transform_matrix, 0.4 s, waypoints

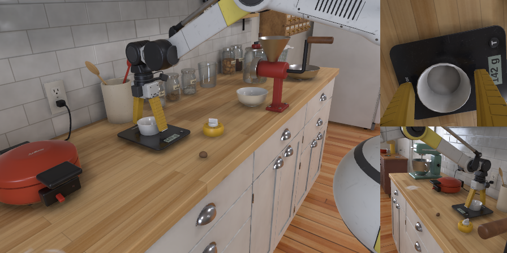R 3 -767 34, 0 0 -100, 0 100 0, 104. Camera 602 -93 417, -71 -58 -40, -61 79 -5
matrix: -1.000 -0.001 0.000 0.003 -0.001 1.000 -0.001 -0.767 0.000 -0.001 -1.000 0.034; gripper: 0.104

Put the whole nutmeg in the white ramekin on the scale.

matrix: -1.000 -0.001 0.000 0.003 -0.001 1.000 0.000 -0.765 0.000 0.000 -1.000 0.059
